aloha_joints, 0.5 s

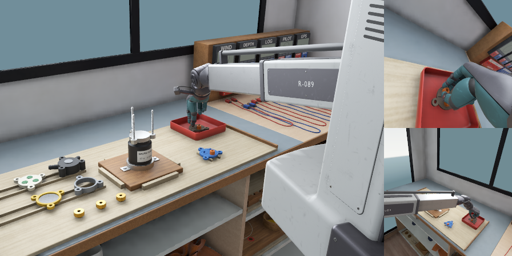R joints -7 77 256 -15 -42 25, 874 77 43, 0 -1 -100, 98 -17 0, 8, tips 15 38 121, 24 60 122, 6 63 123, -8 31 77, -18 32 69. Torso joints 710. Base. Camera -399 533 572, 87 -31 -38, -32 -95 3
[-0.115, 1.343, 0.256, -0.266, -0.737, 0.430, 0.09, 0.015, 0.038, 0.121, 0.024, 0.060, 0.122, 0.006, 0.063, 0.123, -0.008, 0.031, 0.077, -0.018, 0.032, 0.069, 0.710, 0.000, 0.000, 0.000]

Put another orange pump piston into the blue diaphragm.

[-0.089, 1.371, 0.191, -0.026, -0.726, 0.034, 0.00, 0.016, 0.045, 0.119, 0.023, 0.056, 0.121, 0.006, 0.059, 0.122, -0.008, 0.029, 0.070, -0.016, 0.030, 0.061, 0.710, 0.000, 0.000, 0.000]
